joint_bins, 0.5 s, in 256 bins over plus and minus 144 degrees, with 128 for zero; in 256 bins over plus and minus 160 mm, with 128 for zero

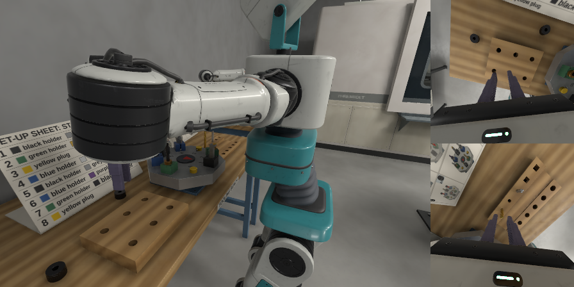R joints 94 55 -95 97 -88 88 -81, 482 -302 150, 0 0 -100, -85 -53 0, 28. L joints 109 79 -102 120 -83 94 -115, 364 361 193, 0 0 -100, 42 -91 0, 30. Torso joints 380. Base. Camera -45 691 472, 40 -85 -35, -90 -43 2

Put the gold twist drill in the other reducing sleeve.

126 128 126 128 126 125 128 55 128 128 128 128 128 128 128 60 128 128 128 128
